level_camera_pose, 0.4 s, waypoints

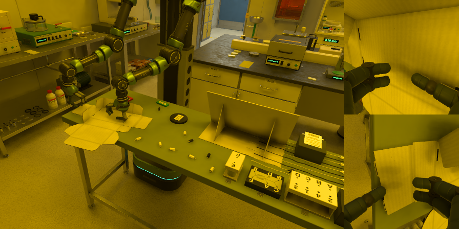R -542 736 1266, 46 87 -16, 83 -49 -27, 41, tips 0 -33 132, 12 25 130, -12 25 130. L -319 745 1170, -50 84 19, 78 54 -33, 31, tips 0 23 126, 12 -25 130, -12 -25 130. Base. Camera 1608, 2 52 85, 100 -4 0
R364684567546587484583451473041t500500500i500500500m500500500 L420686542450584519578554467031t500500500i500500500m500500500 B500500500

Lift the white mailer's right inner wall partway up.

R369675565548586484582449473028t500513496 L422691545448583521577556469055t500526509
